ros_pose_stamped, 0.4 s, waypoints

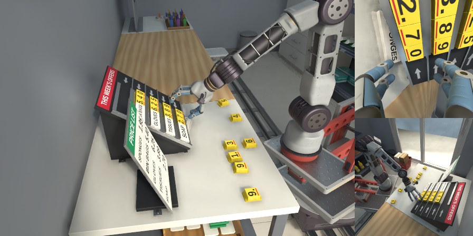R 775 -258 69, 50 -51 -70, 58 -40 71, 87, tips 18 -50 147, 18 53 147, -18 53 147, -18 -53 147. Base. Camera 1222 575 629, -38 -75 -55, -88 47 -4
pose: {position: {x: 0.7747, y: -0.2580, z: 0.0686}, orientation: {x: 0.827, y: 0.407, z: 0.121, w: 0.369}}
gripper: {position: 0.0870}
thumb: {thumb_x: 0.0184, thumb_y: -0.0503, thumb_z: 0.1466}
index: {index_x: 0.0184, index_y: 0.0527, index_z: 0.1465}
middle: {middle_x: -0.0184, middle_y: 0.0529, middle_z: 0.1467}
ring: {ring_x: -0.0184, ring_y: -0.0525, ring_z: 0.1469}
base: {forward: 0.0000, left: 0.0000, turn_left: 0.000}

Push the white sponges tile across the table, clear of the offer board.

pose: {position: {x: 0.7691, y: -0.2564, z: 0.0764}, orientation: {x: 0.826, y: 0.406, z: 0.123, w: 0.370}}
gripper: {position: 0.0941}
thumb: {thumb_x: 0.0184, thumb_y: -0.0549, thumb_z: 0.1465}
index: {index_x: 0.0184, index_y: 0.0528, index_z: 0.1467}
middle: {middle_x: -0.0184, middle_y: 0.0529, middle_z: 0.1466}
ring: {ring_x: -0.0184, ring_y: -0.0527, ring_z: 0.1468}
